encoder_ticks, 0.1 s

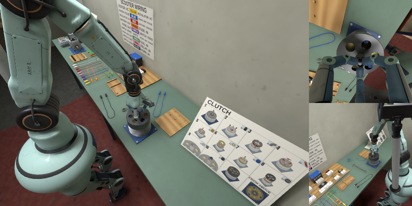R joints 16 12 132 4 30 168, 324 -97 147, 0 0 -100, -99 13 0, 12, tips 0 -15 132, 12 6 131, -13 6 131. Torso joints 289. Base. Camera 109 -535 736, 41 55 -73, 79 -61 -2
2232,2181,3547,2095,2390,3959,12,0,-15,132,12,6,131,-13,6,131,289,0,0,2048

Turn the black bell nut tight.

2230,2180,3548,2093,2390,3958,0,0,-11,129,6,4,128,-7,2,127,289,0,0,2048
